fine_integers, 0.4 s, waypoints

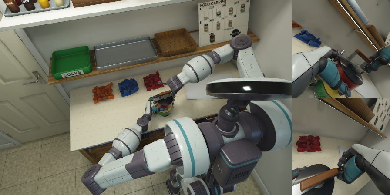R 535 -3 1020, -1 -1 -100, 74 -67 0, 19, tips 21 37 153, 34 76 154, 8 78 155. L 517 107 937, 20 -95 -26, -98 -21 0, 114, tips 21 6 154, 30 -129 154, 6 -128 155. Base. Camera -160 389 2036, 56 -14 -81, -27 -96 -2
53518,-346,101963,28673,12742,-192,1949,2116,3739,15317,3403,7648,15420,829,7807,15473,51738,10712,93664,15684,-12761,12072,11440,2127,626,15372,2953,-12932,15364,595,-12777,15469,0,0,0

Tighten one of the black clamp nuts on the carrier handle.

53506,-357,101952,28678,12749,-181,2455,2122,3456,15350,3399,7895,15454,895,8068,15502,51637,10626,93662,15668,-12779,12058,9809,2126,-837,15557,2953,-11754,15656,593,-12216,15516,2,3,1
